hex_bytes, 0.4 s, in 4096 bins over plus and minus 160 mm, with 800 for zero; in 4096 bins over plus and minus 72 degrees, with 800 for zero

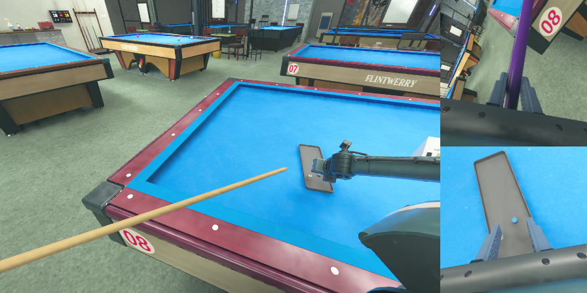R 399 498 523, 25 73 64, 93 0 -37, 44. L -652 377 32, 32 38 87, 21 87 -45, 23. Base. Head -24 36. Camera 555, 0 59 81, 100 0 0

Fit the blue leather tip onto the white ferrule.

8007FE9A6800800800CAD800800800800800800FED800800800800800
